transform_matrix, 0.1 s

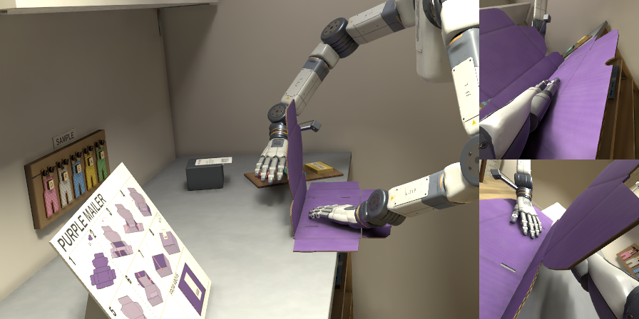R 495 -113 842, 1 23 -97, 5 97 23, 33, tips 63 100 75, 26 143 97, 4 153 103, -18 145 97, -40 122 85. L 326 60 747, 29 -31 -91, -61 67 -42, 30, tips 56 -104 74, 27 -144 96, 5 -154 101, -18 -145 97, -40 -122 85. Base. Camera 248 1558 1335, 21 -95 -23, -98 -19 -8
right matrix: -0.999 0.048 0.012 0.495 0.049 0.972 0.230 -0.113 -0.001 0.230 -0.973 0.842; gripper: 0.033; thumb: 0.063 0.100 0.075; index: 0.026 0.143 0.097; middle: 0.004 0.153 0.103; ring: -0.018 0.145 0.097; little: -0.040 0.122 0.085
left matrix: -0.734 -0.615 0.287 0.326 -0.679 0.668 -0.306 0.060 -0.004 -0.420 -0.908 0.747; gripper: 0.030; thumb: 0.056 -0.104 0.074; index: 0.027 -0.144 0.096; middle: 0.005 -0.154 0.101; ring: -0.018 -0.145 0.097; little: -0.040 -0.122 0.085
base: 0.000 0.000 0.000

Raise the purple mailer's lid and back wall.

right matrix: -0.991 0.129 0.043 0.513 0.136 0.944 0.300 -0.114 -0.002 0.303 -0.953 0.833; gripper: 0.031; thumb: 0.058 0.103 0.075; middle: 0.004 0.153 0.102; little: -0.040 0.123 0.086
left matrix: -0.730 -0.637 0.247 0.324 -0.683 0.679 -0.269 0.063 0.004 -0.365 -0.931 0.737; gripper: 0.015; thumb: 0.056 -0.104 0.075; index: 0.026 -0.137 0.103; middle: 0.004 -0.145 0.111; ring: -0.018 -0.141 0.102
